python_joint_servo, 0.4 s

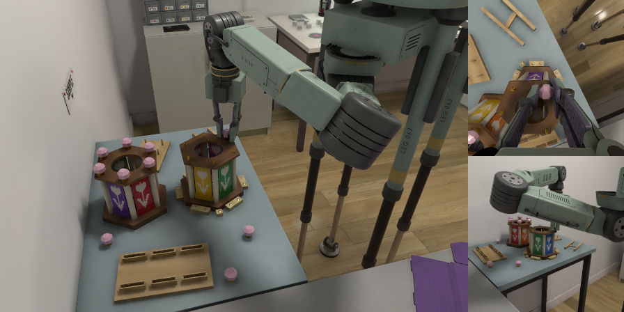R joints -40 103 64 134 62 99 48, 487 -155 158, -1 0 -100, -54 84 1, 23. Torso joints 618. Base. Camera 959 420 617, -53 -61 -59, -76 66 -1
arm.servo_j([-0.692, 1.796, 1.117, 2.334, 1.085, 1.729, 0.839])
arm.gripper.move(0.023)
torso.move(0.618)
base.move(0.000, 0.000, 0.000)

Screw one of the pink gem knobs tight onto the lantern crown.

arm.servo_j([-0.689, 1.788, 1.107, 2.331, 1.082, 1.738, 1.822])
arm.gripper.move(0.000)
torso.move(0.616)
